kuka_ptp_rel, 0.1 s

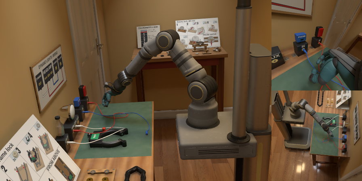R joints 36 32 9 104 -65 4 111, 552 -232 90, 43 28 -86, 41 -91 -10, 10, tips 15 23 91, 14 56 92, 5 37 62. Torso joints 578. Base. Camera 231 1264 738, 9 -93 -35, -99 -6 -8

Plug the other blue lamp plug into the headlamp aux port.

PTP_REL {A1 5.05, A2 -1.30, A3 3.37, A4 3.02, A5 -4.83, A6 -3.38, A7 -0.23}
GRIP(10.3)
SET_torso({t1 1.2})
